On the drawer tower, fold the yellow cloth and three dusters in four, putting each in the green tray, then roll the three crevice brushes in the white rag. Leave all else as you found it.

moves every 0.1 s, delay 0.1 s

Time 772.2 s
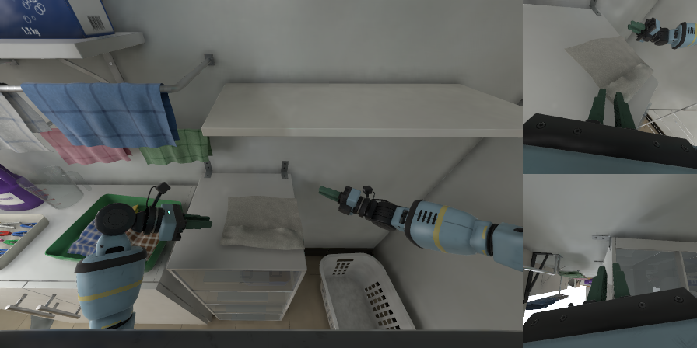C543 R551627359420512558530593523012e622573273 L458618318579554529553466422016e424629238 E500543

R490500469526484488500e503496498
R492500468525484489500e503497498
R492501468524485490500e502497498
R494500469523486492500e502496499
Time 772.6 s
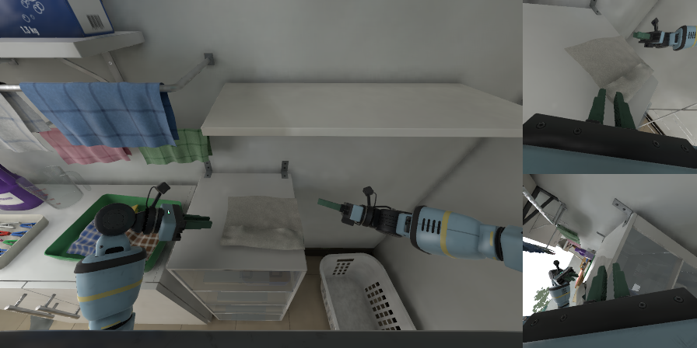C543 R547627345409508542535570563012e624571272 L458618318579554529553466422016e424629238 E500543

R495501470521486494500e502497500
R496502471520487495500e502498499
R497500473519488497500e501498499
R499500473518489498500e501497499
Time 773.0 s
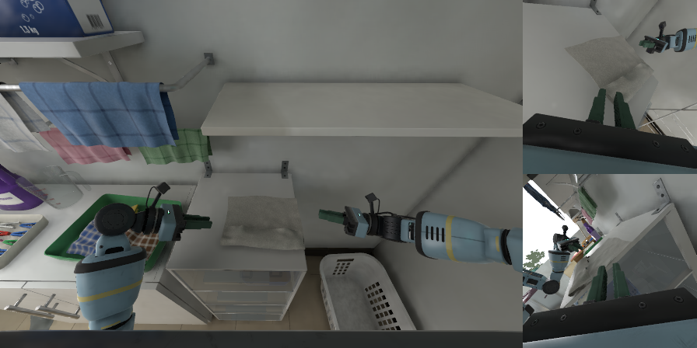C543 R545627332403505525525543587012e625570271 L458618318579554529553466422016e424630238 E500543

R499501474516490498500e502498499
R500500477515491499500e502498498
R500500479513491499500e501498499
R500500481512492499500e501498499
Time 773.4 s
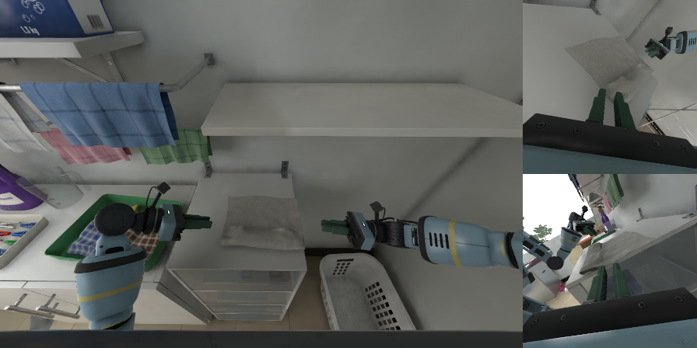C543 R545627321401502512512521597012e626569270 L458618318579554529553466422016e424630238 E500543

R501500484510493500500e501499500
R501500486508494501500e501499499
R501500488507495501500e500499500
R501499490506497501500e500498500
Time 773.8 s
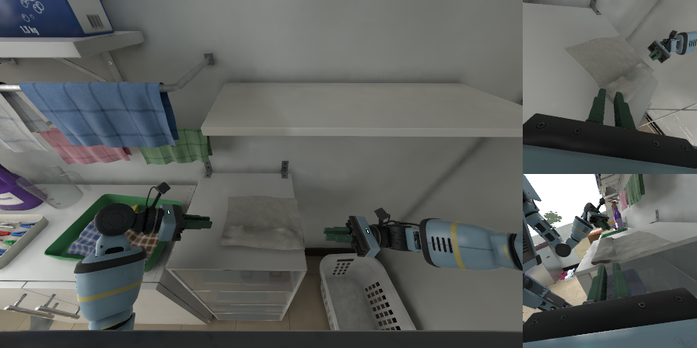C543 R545627314400501503503506600012e626568270 L458618318579554529553466422016e424629238 E500543

R500500492504498500500
R500500495503498500500
R501500498
hold
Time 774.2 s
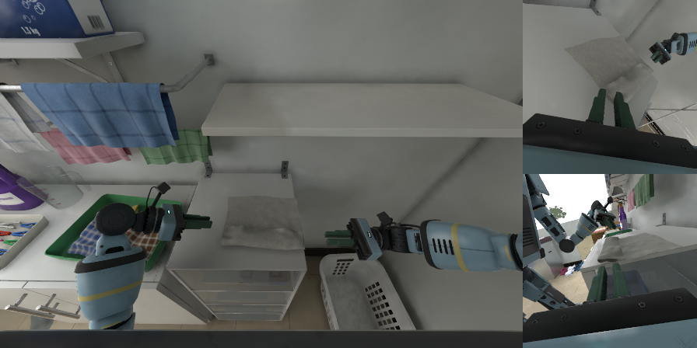C543 R546627312400500499499500600012e626568270 L458618318579554529553466422016e424629238 E500543

hold
R495500499500500500508
R490499499500500500519
R484498499e500506498
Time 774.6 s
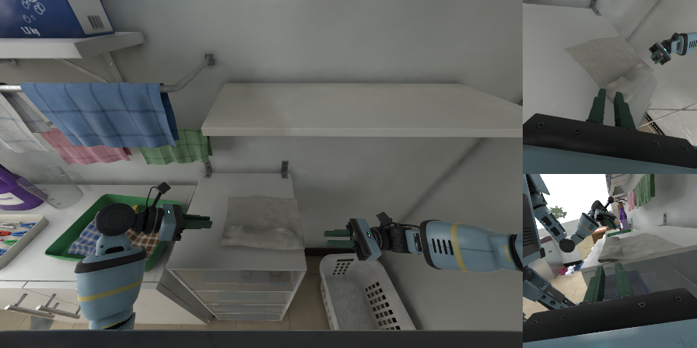C543 R544627311400500499499500600026e626568270 L458618318579554529553466422016e424629238 E500543

R481497500500501500515e500509496
R478497499
R476496500500501500508
R475497500
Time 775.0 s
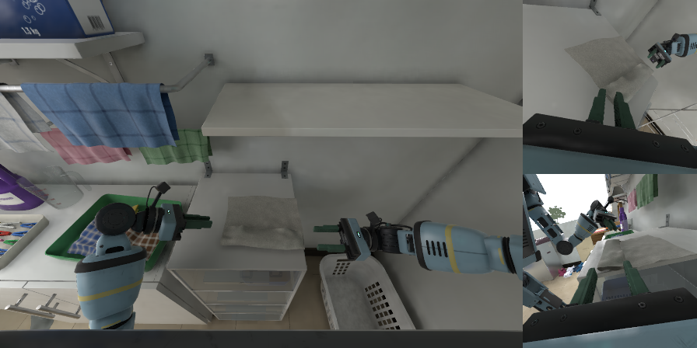C543 R536626311400500500500500600052e626571269 L458618318579554529553466422016e424629238 E500543

R476496500500500500503
R477496500
R476496500
R475497500e491503510
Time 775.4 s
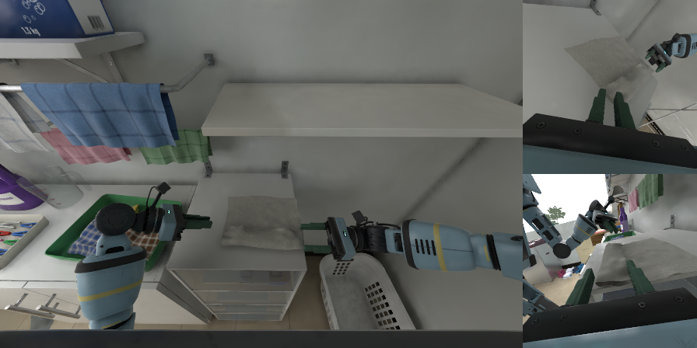C543 R525624311400500500500500600056e623572272 L458618318579554529553466422016e424629238 E500543

R475498500e490503510
R477499500e491505509
R479500500500500500503e491506507
R484501500e492505506
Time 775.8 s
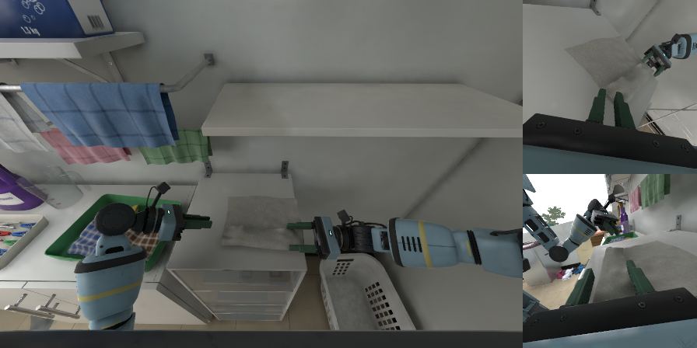C543 R515624310400500500500500600056e619574275 L458618318579554529553466422016e424629238 E500543

R488500500
R494502500
hold
R500500500
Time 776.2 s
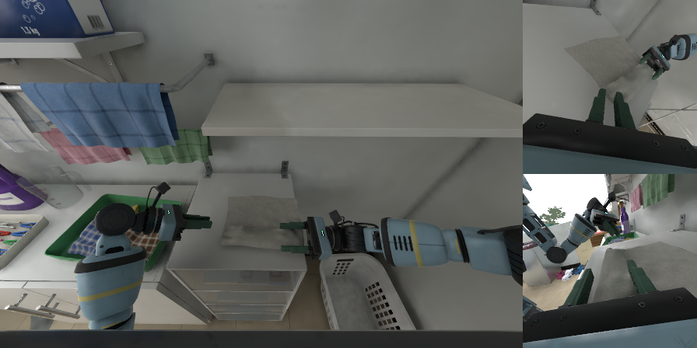C543 R511624311400500500500500600059e617576278 L458618318579554529553466422016e424629238 E500543

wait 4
R500501500
R500502500
R500503500
R500504500
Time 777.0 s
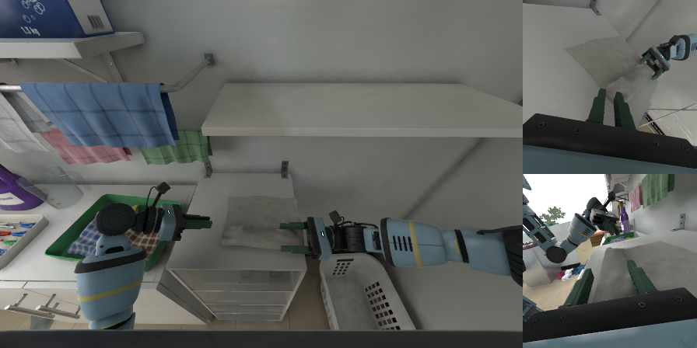C543 R511625311400500500500500600059e616576278 L458618318579554529553466422016e424629238 E500543

R500504500
R500504500
R500504500501501500500
R500505500
